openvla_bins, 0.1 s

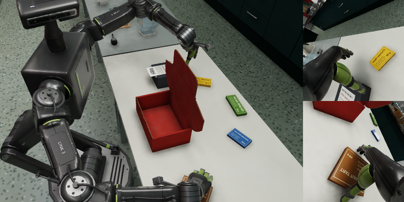R 144 330 886, 7 74 67, 43 -63 65, 96, tips 15 -29 112, 21 123 113, 4 123 115, -13 124 110, -29 120 89. L 191 -197 1264, -10 69 72, -48 60 -64, 96, tips 15 12 123, 21 -106 124, 4 -106 125, -13 -107 122, -28 -104 102. Base. Camera 866, 1 -72 -70

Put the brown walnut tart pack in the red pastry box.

128 128 128 128 128 128 255 128 128 128 128 128 128 128 128 128 128 128 128 128 128 128 143 133 131 129 120 120 255 128 128 128 128 128 128 128 128 128 128 128 128 128 128 128 128 128 128
